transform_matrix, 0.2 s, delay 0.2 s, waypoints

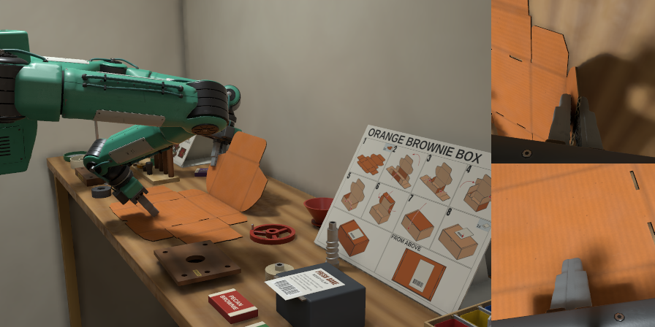R 435 9 18, 60 1 -80, 0 -100 -1, 0. L 688 150 84, -37 -26 -89, 92 0 -39, 7. Base. Camera -28 -1439 521, 44 86 -24, 89 -46 -3
right matrix: 0.798 -0.002 0.602 0.435 -0.010 -1.000 0.009 0.009 0.602 -0.014 -0.798 0.018; gripper: 0.000
left matrix: -0.104 0.922 -0.372 0.688 0.965 0.003 -0.262 0.150 -0.240 -0.387 -0.890 0.084; gripper: 0.007
base: 0.000 0.000 0.000

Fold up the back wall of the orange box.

right matrix: 0.806 -0.002 0.591 0.437 -0.011 -1.000 0.012 0.009 0.591 -0.016 -0.806 0.012
left matrix: -0.104 0.923 -0.372 0.689 0.965 0.002 -0.264 0.150 -0.243 -0.386 -0.890 0.083; gripper: 0.008
base: 0.000 0.000 -0.001
